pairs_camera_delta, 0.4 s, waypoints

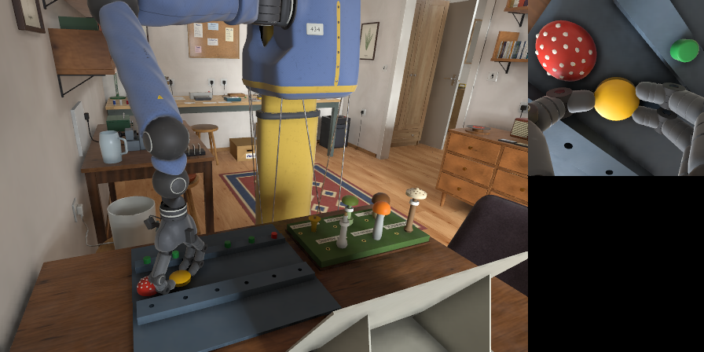R -208 255 786, -2 93 37, 44 -32 84, 42, tips 0 -34 160, 15 30 160, -15 30 160. Base. Camera 1293, 3 -93 -36

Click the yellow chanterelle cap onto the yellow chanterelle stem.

position x=+32 y=-45 z=+3 rotation rx=+0.1 ry=+0.0 rz=-0.1 grip=-15 thumb thumb_x=+0 thumb_y=+7 thumb_z=-4 index index_x=+0 index_y=-7 index_z=-2 middle middle_x=+0 middle_y=-7 middle_z=-2 | base forward=+0 left=+0 turn_left=+0.0
